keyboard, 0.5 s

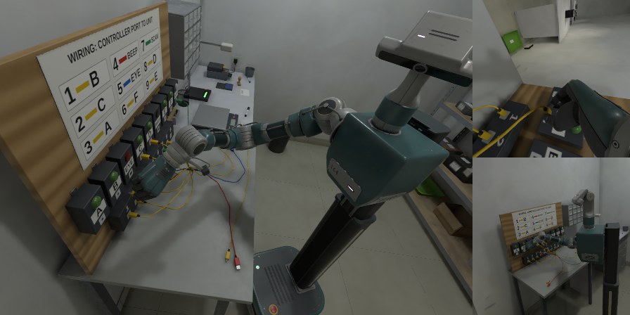R -210 552 431, -72 69 6, -8 1 -100, 3, tips 14 33 124, 16 57 125, 7 45 62, -10 43 56, -22 42 51. Base. Camera 1562, 10 65 76, 99 -15 0

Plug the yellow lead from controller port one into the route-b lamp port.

> a17 f6 x3
